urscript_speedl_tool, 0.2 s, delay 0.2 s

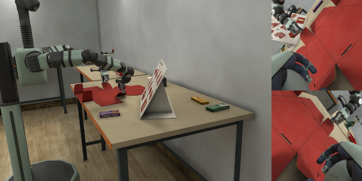R -121 428 1671, -7 99 14, -42 -16 89, 21, tips 14 16 89, 14 61 91, 5 37 63, -9 34 56. L -274 428 1975, 8 99 -14, -46 16 87, 21, tips 14 -16 89, 14 -61 91, 5 -36 63, -8 -34 56. Base. Camera 470, -1 25 97, 100 5 0

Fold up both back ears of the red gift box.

speedl(in_tool([0.000, 0.000, 0.000, 0.00, 0.00, 0.00]), a=5) # right
rq_move(239) # right
set_thumb([0.000, 0.000, 0.000]) # right
set_index([0.000, 0.000, 0.000]) # right
set_middle([0.000, 0.000, 0.000]) # right
set_ring([0.000, 0.000, 0.000]) # right
speedl(in_tool([0.000, 0.000, 0.000, 0.00, 0.00, 0.00]), a=5) # left
rq_move(243) # left
set_thumb([0.001, -0.006, 0.001]) # left
set_index([0.000, 0.000, 0.000]) # left
set_middle([0.000, 0.000, 0.000]) # left
set_ring([0.000, 0.000, 0.000]) # left
set_base([0.000, 0.000, 0.00])
